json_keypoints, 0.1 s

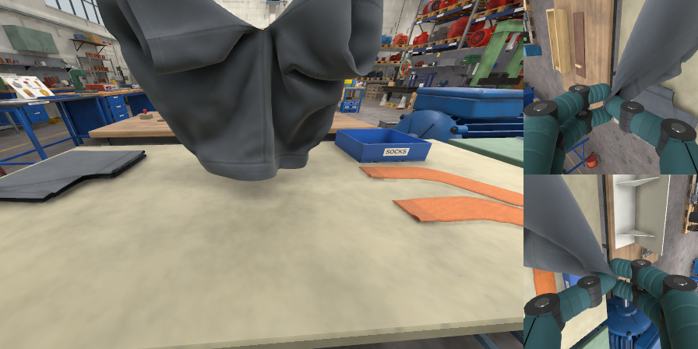R 631 -231 507, 71 1 -70, 70 0 71, 0, tips 0 -4 141, 12 7 144, -12 8 145. L 629 241 499, 71 1 -71, -71 0 -71, 0, tips 0 4 142, 12 -8 145, -12 -5 144. Base. Head -4 27. Camera 199 -6 269, 89 -6 -45, -7 -100 0
{"right": {"points": [545.9, -232.4, 591.2, 624.0, -230.9, 499.6, 638.1, -230.8, 513.8], "thumb": [0.0, -3.7, 141.3], "index": [11.5, 6.6, 144.0], "middle": [-11.5, 8.0, 144.9]}, "left": {"points": [544.5, 240.4, 584.1, 622.0, 241.4, 491.9, 636.2, 241.3, 506.0], "thumb": [0.0, 3.7, 141.8], "index": [11.5, -7.8, 144.7], "middle": [-11.5, -5.1, 144.0]}, "base": [0.0, 0.0, 0.000], "head": [-0.070, 0.471]}

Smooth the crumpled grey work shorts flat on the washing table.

{"right": {"points": [545.7, -231.8, 590.9, 624.2, -230.3, 499.5, 638.3, -230.2, 513.8], "thumb": [0.0, 16.0, 129.1], "index": [11.5, -10.6, 135.0], "middle": [-11.5, -11.8, 134.6]}, "left": {"points": [544.5, 240.4, 583.8, 622.4, 241.4, 492.0, 636.5, 241.3, 506.2], "thumb": [0.0, -18.0, 127.9], "index": [11.5, 12.1, 134.5], "middle": [-11.5, 11.5, 134.8]}, "base": [0.1, 0.0, 0.000]}
